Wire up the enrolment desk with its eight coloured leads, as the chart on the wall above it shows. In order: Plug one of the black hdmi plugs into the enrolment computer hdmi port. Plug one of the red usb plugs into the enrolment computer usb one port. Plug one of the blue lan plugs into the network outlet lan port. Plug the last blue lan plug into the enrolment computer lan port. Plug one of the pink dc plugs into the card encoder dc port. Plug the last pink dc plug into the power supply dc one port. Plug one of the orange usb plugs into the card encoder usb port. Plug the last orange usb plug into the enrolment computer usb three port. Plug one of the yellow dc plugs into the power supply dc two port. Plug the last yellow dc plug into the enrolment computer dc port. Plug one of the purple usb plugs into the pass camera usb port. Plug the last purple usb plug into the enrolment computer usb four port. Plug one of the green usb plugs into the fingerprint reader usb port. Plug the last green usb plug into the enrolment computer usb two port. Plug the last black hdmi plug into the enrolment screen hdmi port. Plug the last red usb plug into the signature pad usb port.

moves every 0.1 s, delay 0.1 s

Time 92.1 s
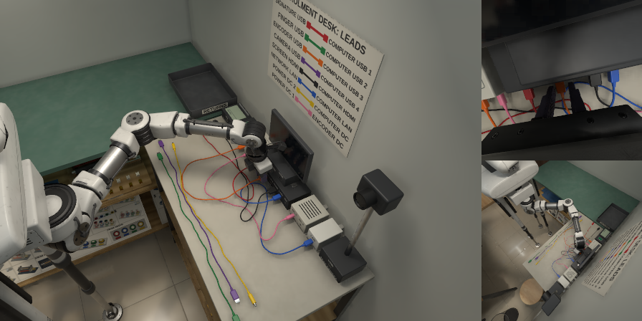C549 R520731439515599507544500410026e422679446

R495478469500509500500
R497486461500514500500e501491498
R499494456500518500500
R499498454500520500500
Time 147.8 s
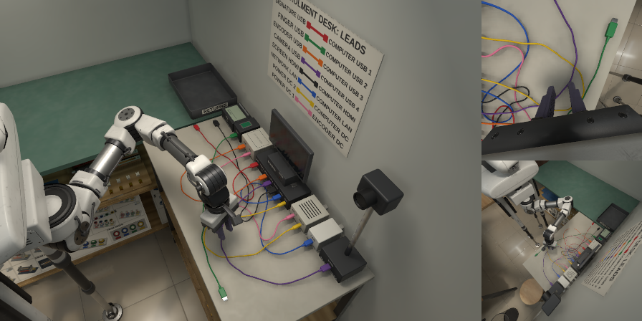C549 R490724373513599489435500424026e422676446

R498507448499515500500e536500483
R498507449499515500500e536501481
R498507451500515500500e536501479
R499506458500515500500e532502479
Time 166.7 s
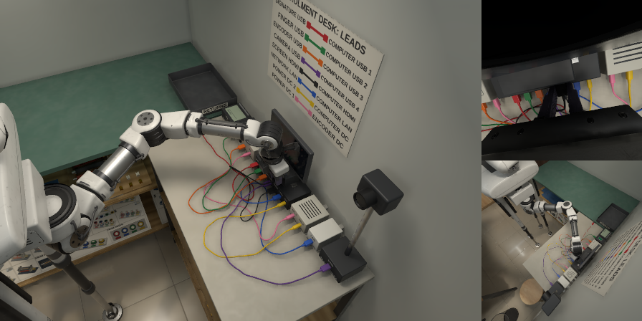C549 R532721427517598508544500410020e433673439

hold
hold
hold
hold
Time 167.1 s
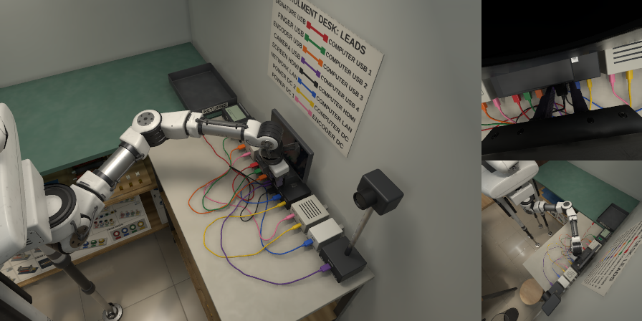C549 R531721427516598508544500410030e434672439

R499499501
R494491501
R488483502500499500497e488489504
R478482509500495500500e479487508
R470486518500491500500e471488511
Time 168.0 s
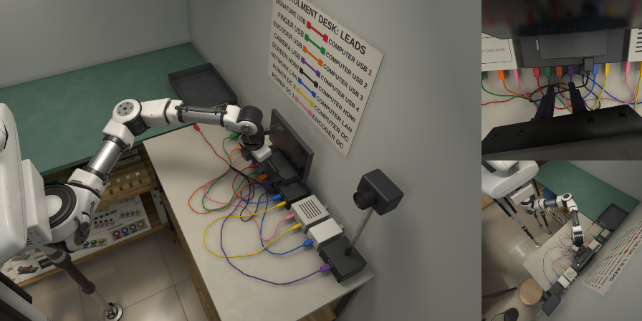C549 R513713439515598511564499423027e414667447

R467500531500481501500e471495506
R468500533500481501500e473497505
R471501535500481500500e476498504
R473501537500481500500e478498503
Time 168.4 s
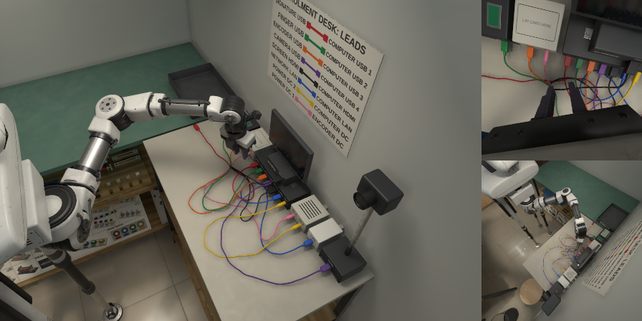C549 R500713451511598515581500442027e405666449

R474500538500481500500e481498502
R475499538500482500500e485500502
R475500538500482500500e485499501
R475501538500481500500e488499501
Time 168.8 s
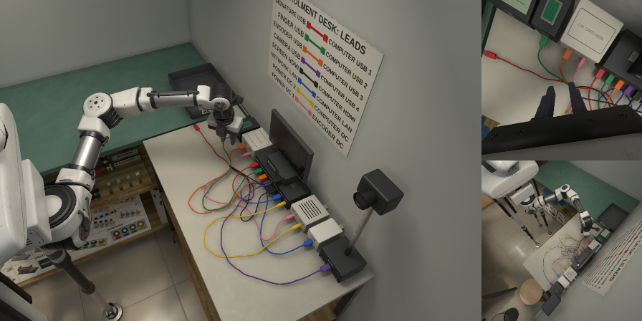C549 R488713469506598517595499470027e394665450

R475501538500481501500e488500500
R475502537500481501500e490501500
R473507536500481500500e490503501
R473511534500481500500e491506502
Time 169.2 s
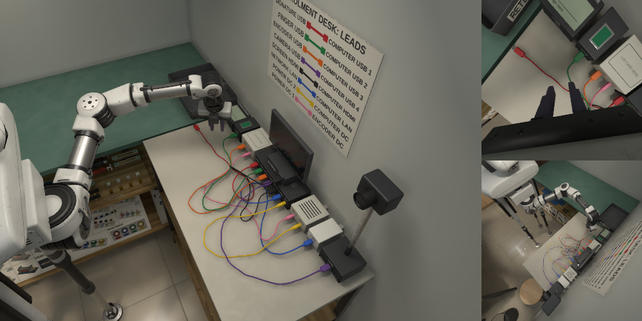C549 R477714486500598517600500498027e390666450

R473515532500481500500e491508502
R473519531500481500500e491509502
R473521529500481500500e492510502
R474520527501482500500e492510502
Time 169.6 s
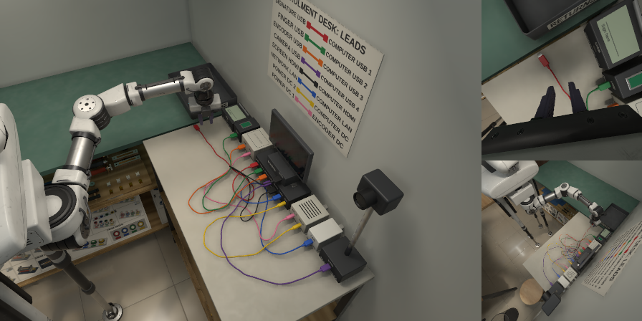C549 R467720498496599516597500523027e387669451

R478517522501482500500e496508502
R484513516500483500500
R491508510500489500500
R495504505500494500500
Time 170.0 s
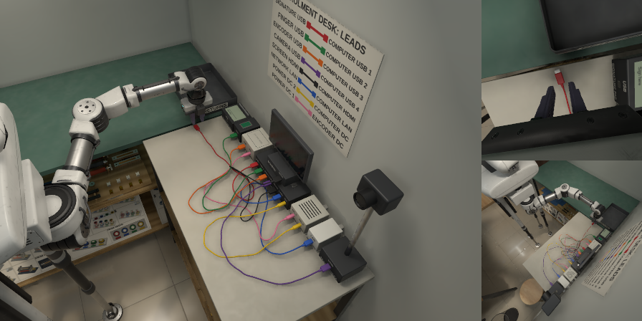C549 R458728508492599515587500549027e385672452

R498501502
hold
hold
hold
hold
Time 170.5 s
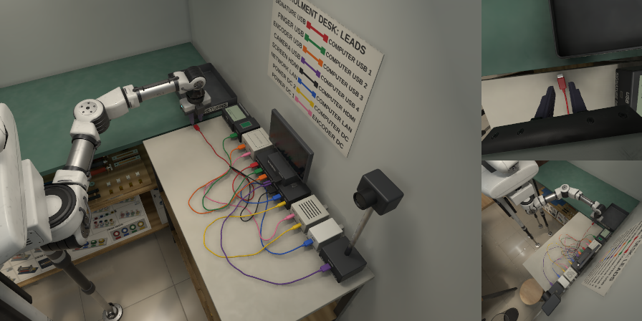C549 R457729509491599514585500553027e385673452

R500506500
R500511499
R500514499500499500500
R500514499
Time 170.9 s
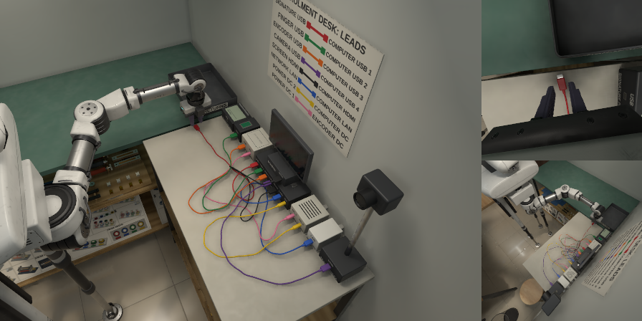C549 R457732509491599514585500553027e385674452

R500514500
R500513500
R500510500
R500507500
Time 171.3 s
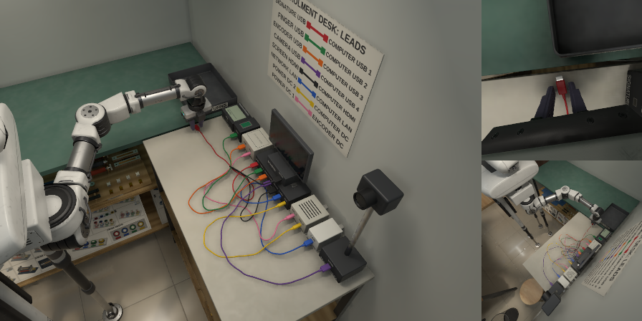C549 R457738509491599514584500554027e385678453

hold
hold
R500501500500500500473
hold
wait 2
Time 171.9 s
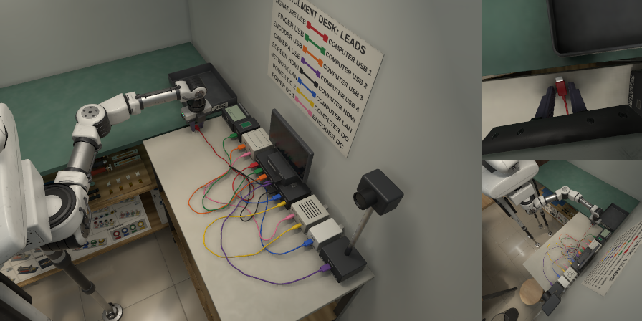C549 R456739509491599514584500554022e385679453

hold
hold
hold
hold
R499496500501501500500e499495500
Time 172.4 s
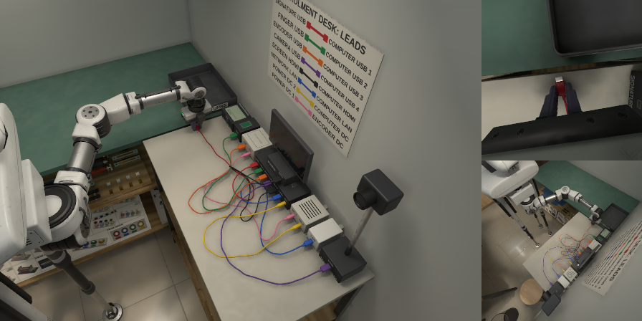C549 R456739509491599514584500554016e385679453

R498491499501502500500e497491499
R498487499500507500500
R499487499499513500500
R500488499500516500500
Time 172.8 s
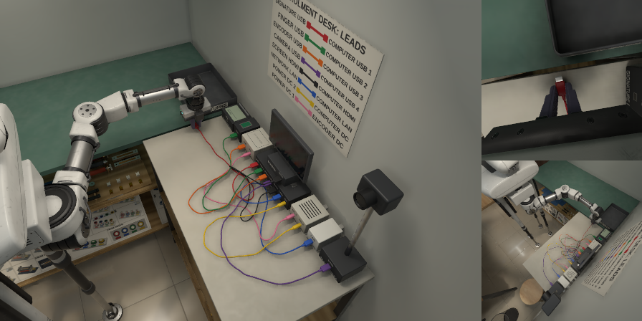C549 R456735508492598516588500547016e383676452

R501488500500517500500
R503488500500518500500
R506489501500519500500e499494499
R509492501500519500500
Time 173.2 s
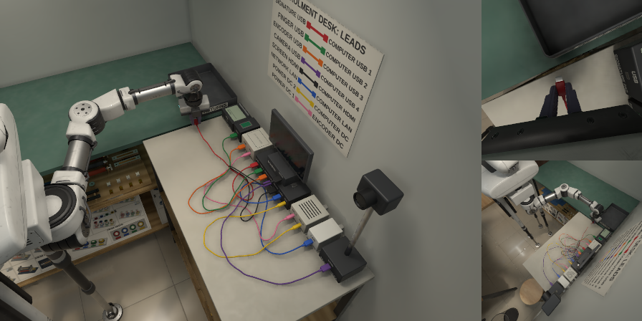C549 R457730508496598517597500523016e381675452

R510494502500518501500
R512497502500518500500
R513497503500518500500
R512497503500518500500
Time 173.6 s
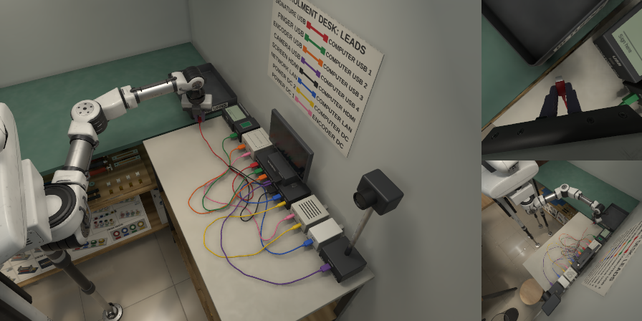C549 R462727509501599517600500491016e384674452

R512498502500519500500e507500500
R513499502501519500500e509500501
R513498503501518500500e508501500
R512498503500518500500e508503500
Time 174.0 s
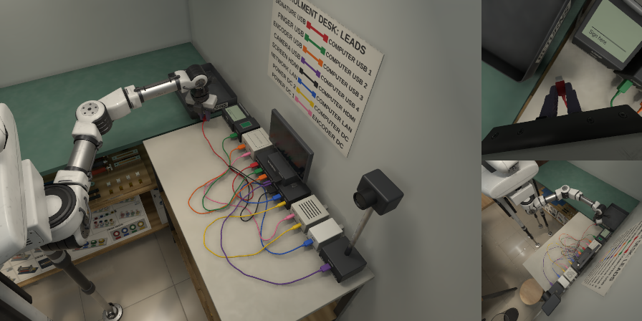C549 R468727510506598517593500464016e388675452

R512499502500518500500e510504501
R512501502500518500500e509503500
R512502503500519500500
R512504503500519500500
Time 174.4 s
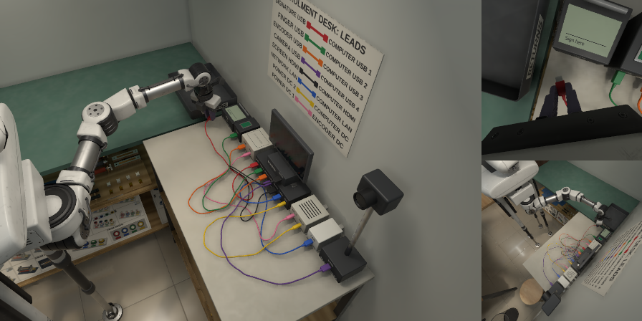C549 R473727511510599514580500439016e392676453

R510506502500518500500
R509508502501518500500
R507510502501518500500
R506511502500517500500
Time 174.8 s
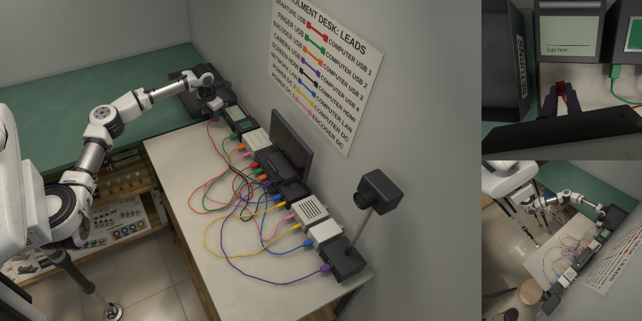C549 R477730512514598511560501420016e396680453

R505510501500516500500
R503508501500512500500e504503500
R501505501500506500500
R500503500500502500500
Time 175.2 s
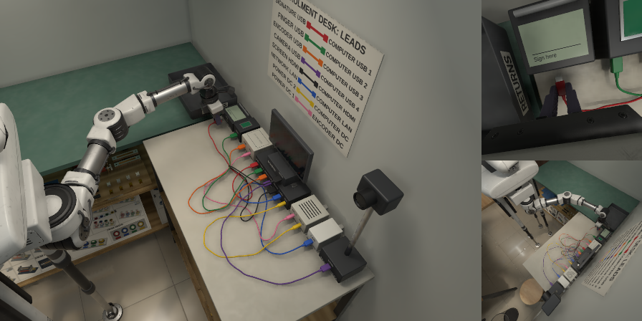C549 R478734512515599508545500411016e398682453

hold
hold
R500500501500500500500
hold
R500500500
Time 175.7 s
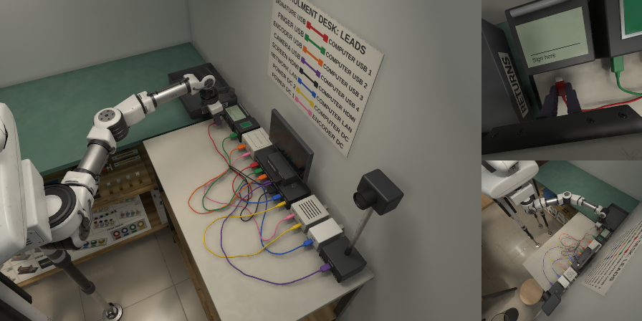C549 R478734512515598508545500411016e398682453

hold
hold
R503500498
R506500497
R508500498500501500500
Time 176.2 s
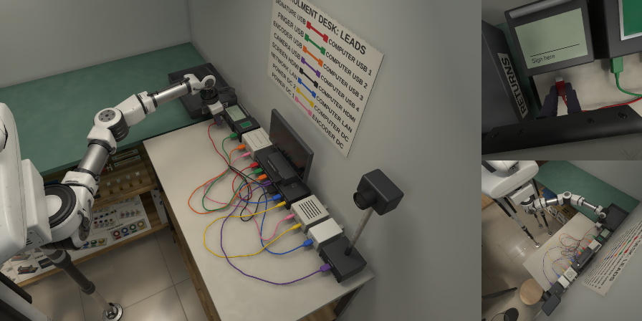C549 R479734512515598508545500411016e398682453

R507500500
R507500502
R506500503
R506500503
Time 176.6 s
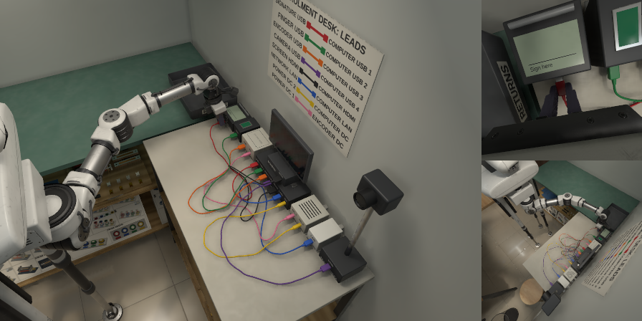C549 R482734512515599508544500410016e401682452

R506500503
R507500503
R509500504
hold
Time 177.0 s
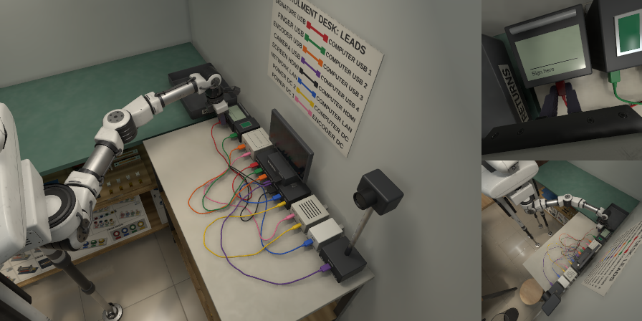C549 R483734513514599507544500410016e405683452

R506500502
R502500500
R500500499
R499500498
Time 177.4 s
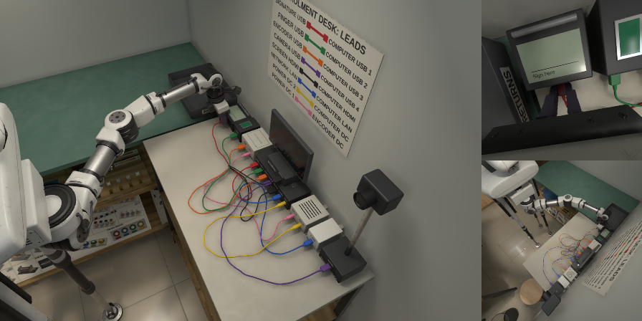C549 R484734513515599508544500410016e405683452

hold
hold
R500500498499500500510
hold
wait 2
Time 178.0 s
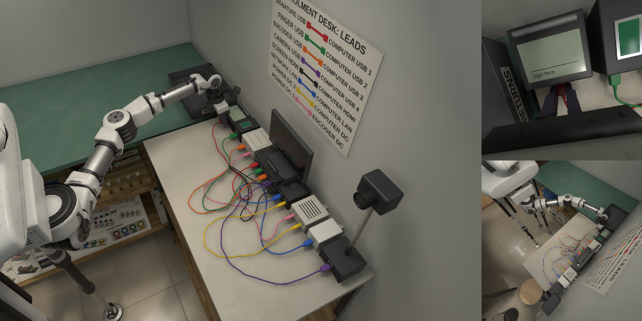C549 R484734513516598508545500410016e405683452

hold
hold
R499498500
R496490498
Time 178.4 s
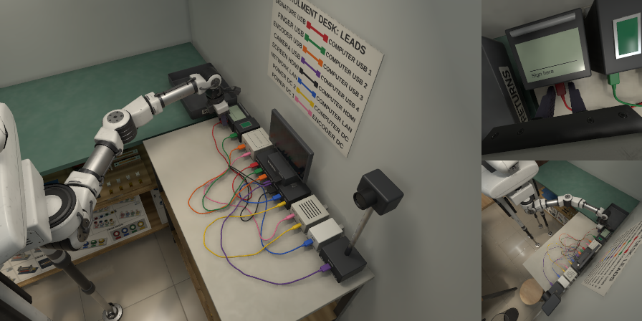C549 R484734513516598507544500410026e405683452

R490481495e485489501
R481475491e474484502
R473474487500500500540e464484502
R467478483500500500540e457487501
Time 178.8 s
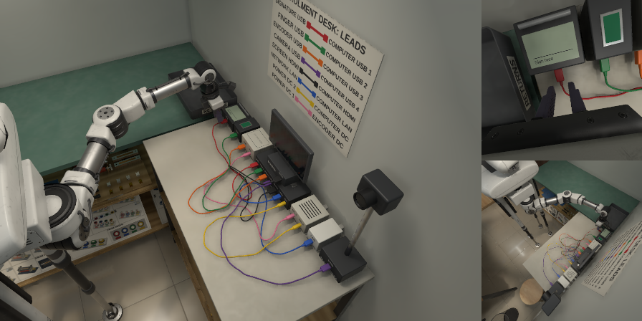C549 R476724509516598508544500410026e394677453

R464482481500500500540e455489499
R462484481499500500540e455492496
R463485481499500500540e458492494
R468487484499500500540
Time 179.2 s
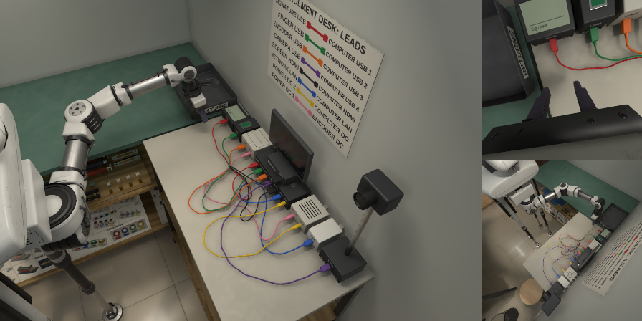C549 R462718502516598508544500410053e379674452

R475490487499501501540
R484494492499501501536
R492497496
R497499498
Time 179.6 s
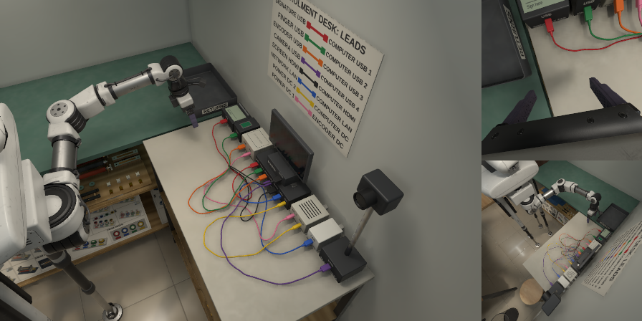C549 R453714498515598508544500410109e367672449

hold
hold
hold
hold
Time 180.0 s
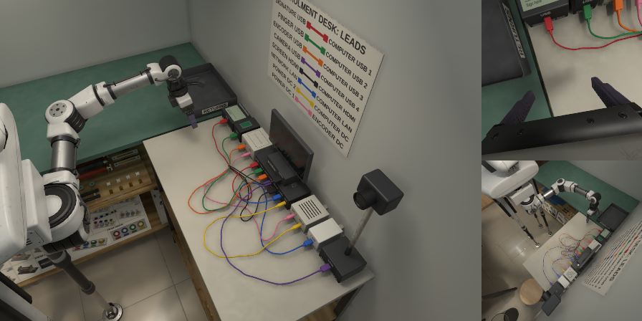C549 R453714497515599507544500410110e366672449

hold
hold
hold
hold
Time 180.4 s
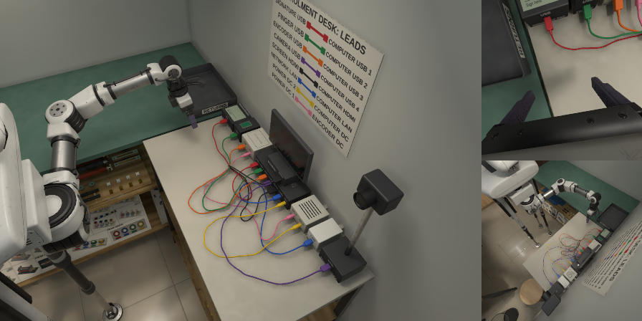C549 R453714497515599507544500410110e366672449

done
